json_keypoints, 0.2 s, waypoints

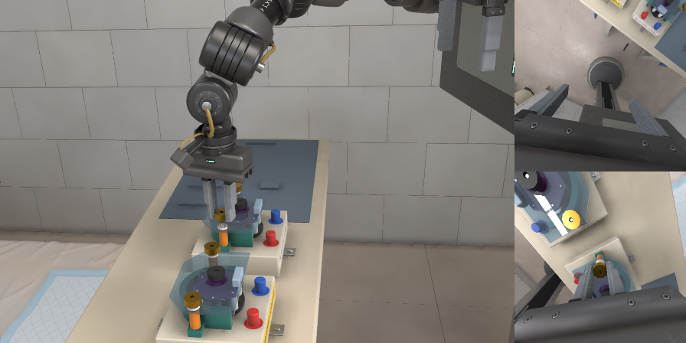R 604 2 120, 0 0 -100, 84 -54 0, 23. L 256 142 403, 0 0 -100, 0 -100 0, 110. Base. Camera 684 932 623, -14 -90 -42, -98 18 -4
{"right": {"points": [603.2, 2.2, 239.6, 585.4, 13.8, 119.6, 621.6, -9.6, 119.7]}, "left": {"points": [256.0, 142.4, 522.9, 255.9, 77.3, 402.9, 255.9, 207.3, 402.8]}, "base": [0.0, 0.0, 0.000]}

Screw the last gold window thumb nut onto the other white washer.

{"right": {"points": [603.2, 2.3, 236.4, 595.2, 7.6, 116.4, 612.1, -3.6, 116.5]}, "left": {"points": [255.8, 142.1, 522.9, 255.7, 77.1, 402.9, 255.7, 207.1, 402.8]}}
